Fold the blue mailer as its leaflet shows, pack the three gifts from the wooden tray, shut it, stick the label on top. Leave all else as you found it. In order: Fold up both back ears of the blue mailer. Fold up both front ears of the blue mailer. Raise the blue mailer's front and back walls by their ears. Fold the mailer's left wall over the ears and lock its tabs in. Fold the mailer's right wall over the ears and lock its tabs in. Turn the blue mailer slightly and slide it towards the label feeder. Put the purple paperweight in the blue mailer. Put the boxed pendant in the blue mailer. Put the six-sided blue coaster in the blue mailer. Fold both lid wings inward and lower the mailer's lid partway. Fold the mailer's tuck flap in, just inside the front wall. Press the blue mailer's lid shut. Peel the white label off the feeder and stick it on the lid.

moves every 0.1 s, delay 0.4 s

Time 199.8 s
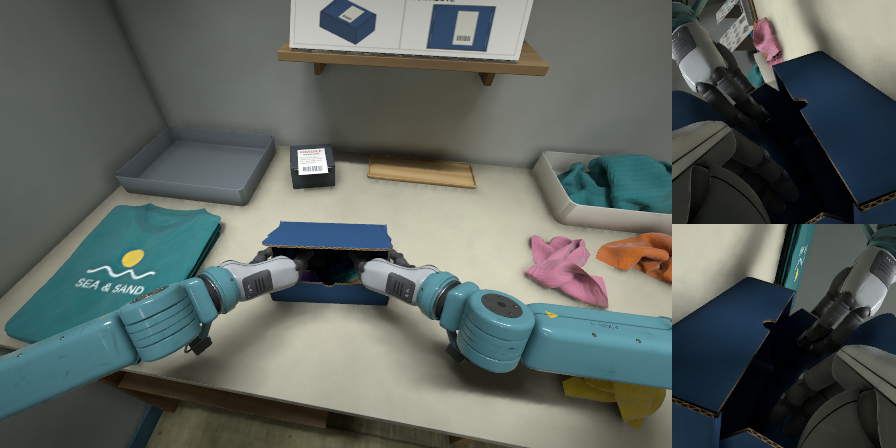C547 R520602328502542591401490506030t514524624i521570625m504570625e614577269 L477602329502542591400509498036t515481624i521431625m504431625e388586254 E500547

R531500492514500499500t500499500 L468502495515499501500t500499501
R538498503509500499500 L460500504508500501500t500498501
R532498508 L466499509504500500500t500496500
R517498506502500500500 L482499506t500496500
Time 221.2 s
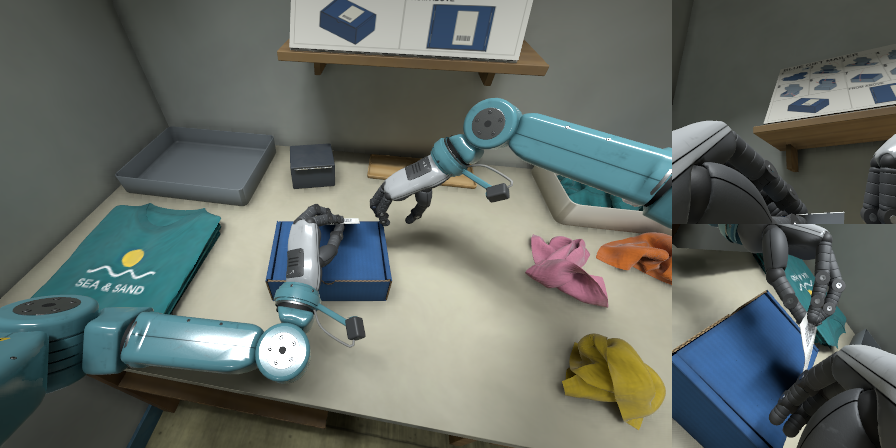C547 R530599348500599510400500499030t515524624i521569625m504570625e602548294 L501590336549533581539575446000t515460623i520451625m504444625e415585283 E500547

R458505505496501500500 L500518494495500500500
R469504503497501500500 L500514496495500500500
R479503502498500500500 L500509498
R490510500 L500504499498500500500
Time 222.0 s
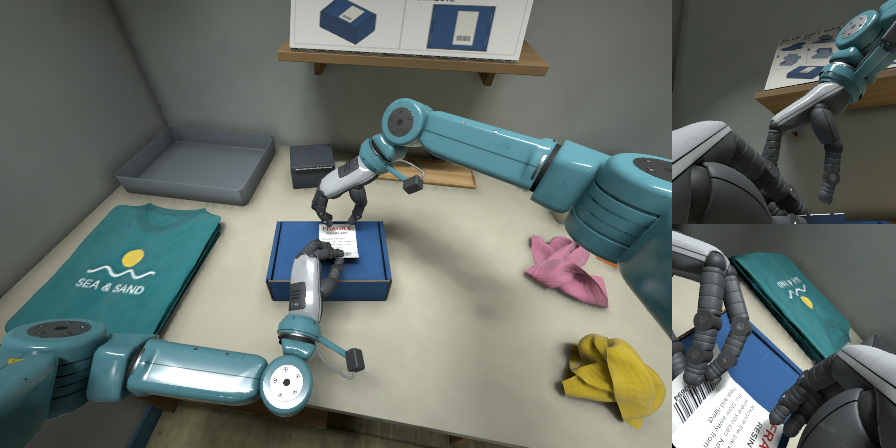C547 R502603350500600500400500500030t515524624i521569625m504570625e577550303 L501606329549541577539569439000t515461624i521451625m504443625e416591278 E500547

R501507500
hold
R501507500t499501501
Rm500500501
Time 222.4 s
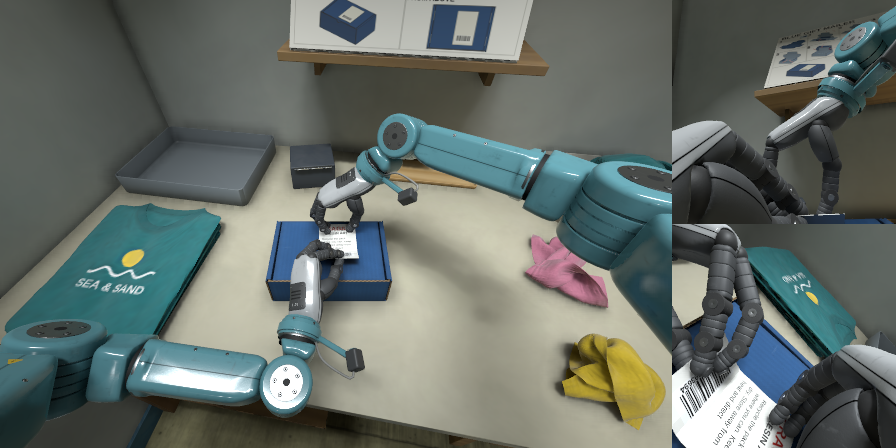C547 R501608350500600500400500500031t516524624i521569625m504570625e575552303 L501606329549542577539568438000t515461624i521451625m504443625e416591278 E500547

hold
hold
Lt501497499i500502499
Lt501500500i500501500m500501500
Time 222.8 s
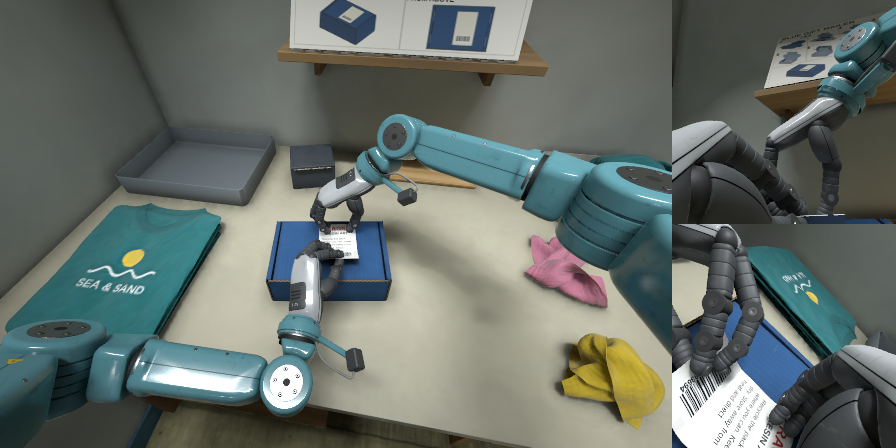C547 R501608350500600500400500500030t516524624i521569625m504569625e575552304 L501606329549542577539568438000t515461624i521451625m504442625e416591278 E500547

Lt500501500i500499500m500499500
Lt500502500i500498500m500498500
Rt498501499 Lt500502500i500497500m500497500
Lt500503500i500496500m500496500
Rm499501500 Lt500506500i500491500
Rm499501501 Lt501507500i500491500m500499500
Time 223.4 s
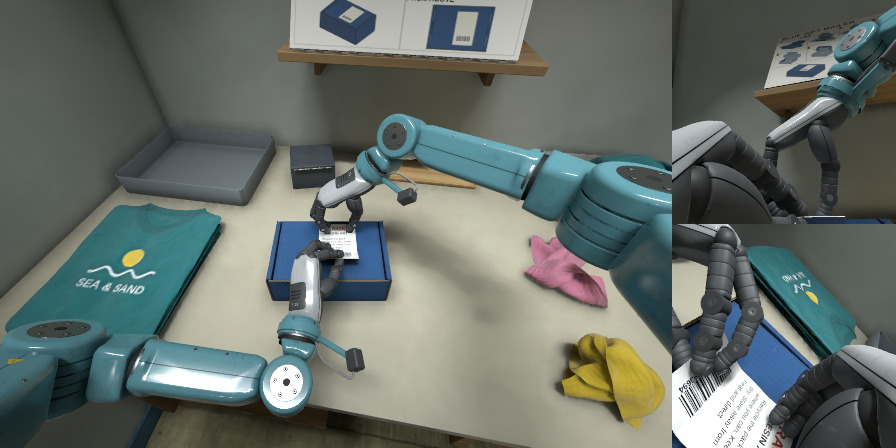C547 R501608350500600500400500500030t516524625i521569625m504569625e575552304 L501606329549542577539568438000t515462624i521450625m504442625e416591278 E500547

Rt498502500 Lt501507501
R501507500 Lt502506501
Rt498502500
Lt503504501
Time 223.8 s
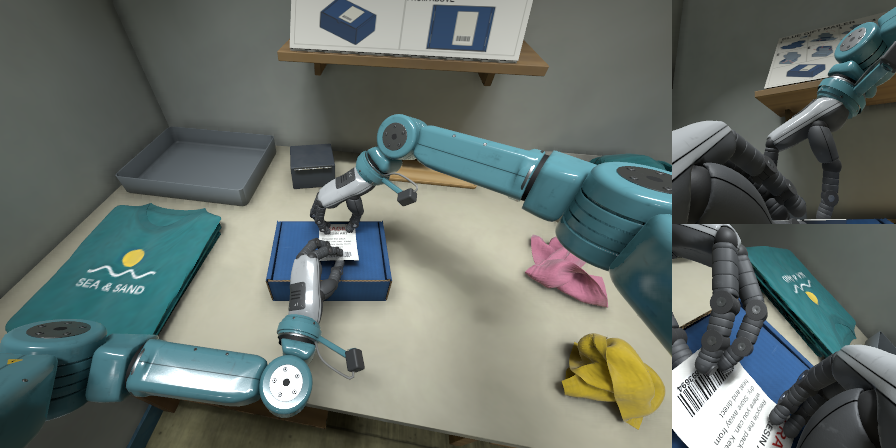C547 R501608350500600500400500500031t516523624i521569625m504569625e575552304 L501606329549542577539568438006t514464624i521447625m504439625e416591278 E500547

hold
Rm500502501 Lt503503501
Rt498503500 Lt503502500
Lt503501500
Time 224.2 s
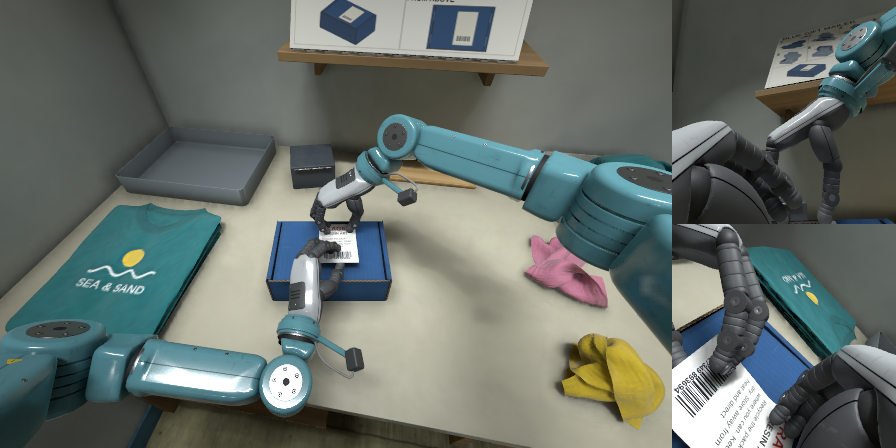C547 R501608350500600500400500500031t515523624i521569625m504569625e575552304 L501606329548542577539568438016t513470624i521439625m504438625e416591278 E500547

Rm501502501 L501500497t503500500
L501500494
L501500491t502500500
L499501492t499497500
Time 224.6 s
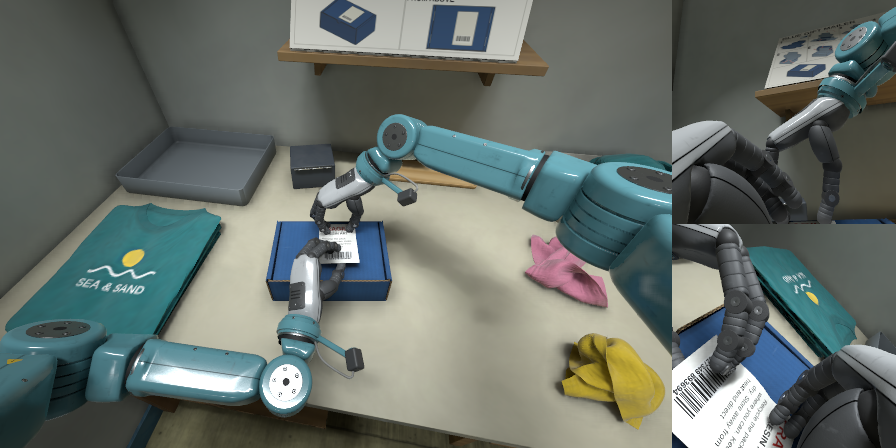C547 R501608350500600500400500500031t515523624i521569625m504569625e575552304 L501606329549542577539568438018t515471625i521439625m504438625e416591278 E500547

L499501491t498497500
L500499489
L500498488
R501506499m500501501 L498497488
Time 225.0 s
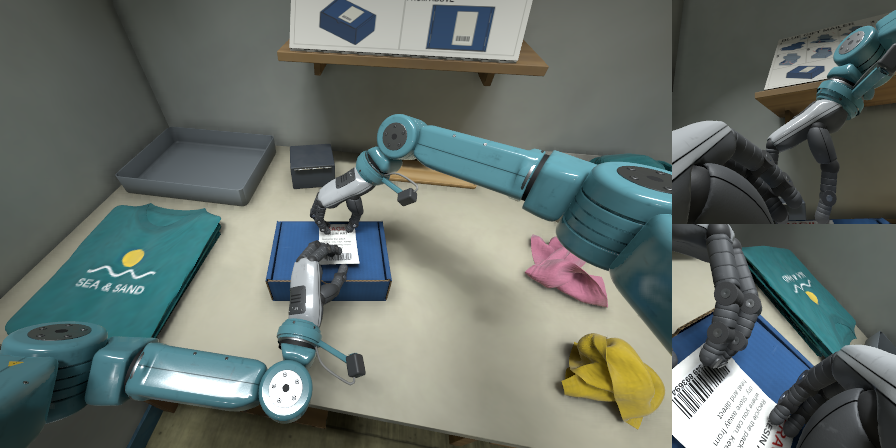C547 R501608350500600500400500500030t515524625i521569625m504570625e575552304 L501606327549542577539568438018t517471624i521439625m504438625e416592277 E500547

R501501498 L488494491e488496498
R501495495 L476490495e477489498
R500494483m499501501 L464485501e465481496
R500497473t501499500 L457482505e457475493
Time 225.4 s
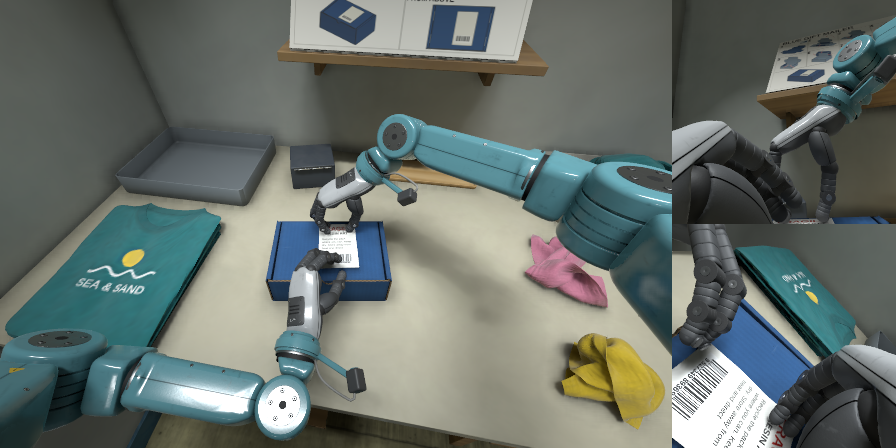C547 R501608350500600500400500500030t515524625i521569625m505570625e575552304 L501605322549542577539568438015t515468624i521439625m504438625e416593276 E500547

R500506477t502498500m500499499 L455480510e455470492
R500511488 L455481516
R500509496 L456484523
R500504498 L458486527
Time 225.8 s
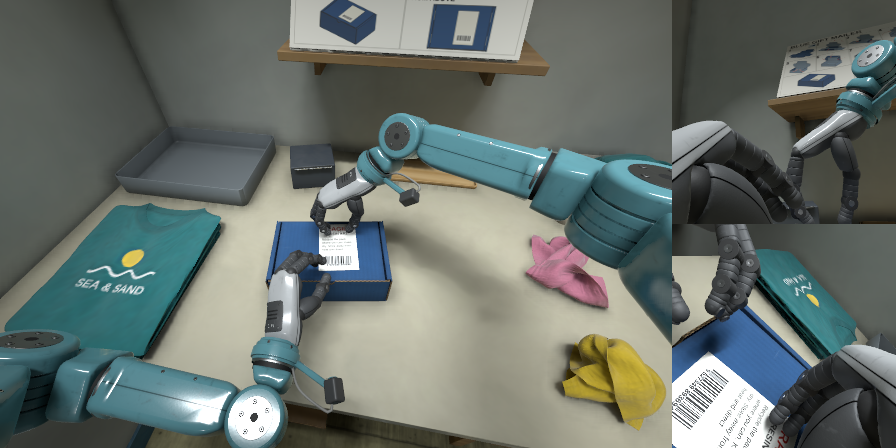C547 R502607347500600500400500500029t513526624i521569625m504571626e578551303 L492601319549542577539568438015t515468624i521439625m504438625e407589274 E500547

R500499496 L464490528
R500495492 L470493526
R501494482 L478495519
R501497473 L485496513
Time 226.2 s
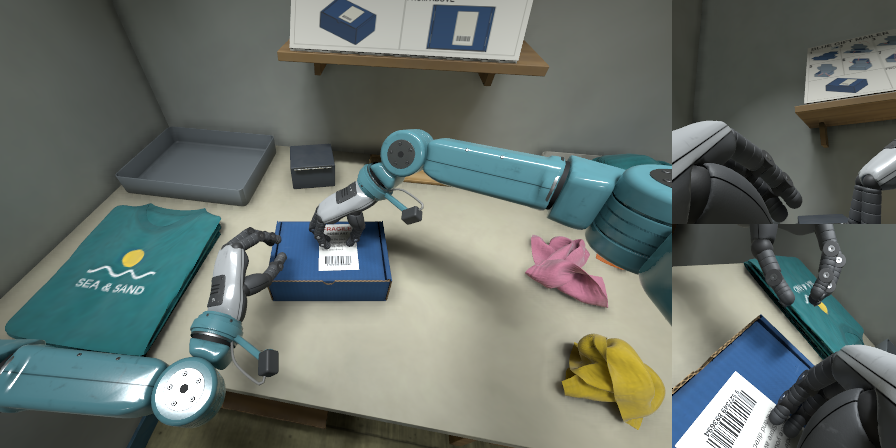C547 R501609341500600501400500500030t514524624i521569625m504569625e582552302 L475594324549542577539568438015t515468624i521439625m504438625e389576269 E500547

R500505478
R499510489 L498499502
R500509496
hold
